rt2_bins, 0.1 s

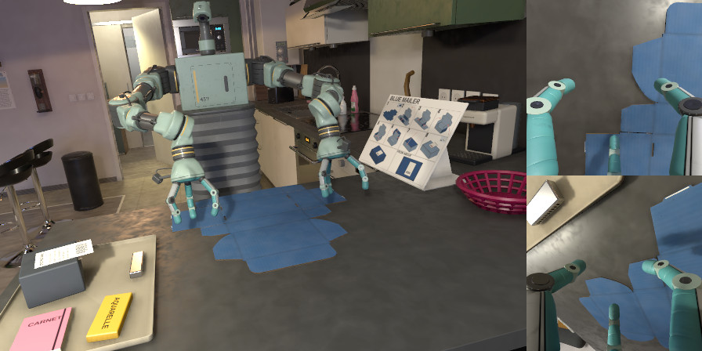R 702 -146 72, 33 4 -94, -57 81 -17, 91, tips 0 -54 147, 46 27 146, -46 26 147. L 708 267 78, 34 2 -94, 52 -83 17, 124, tips 0 70 147, 60 -35 146, -61 -35 146. Base. Camera 1639 -141 451, -94 19 -30, 22 97 -9

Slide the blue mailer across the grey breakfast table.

0 128 128 119 128 128 128 92 128 128 128 128 128 128 128 128 128 128 128 119 128 128 128 32 128 128 128 128 128 128 128 128 128 128 128 128
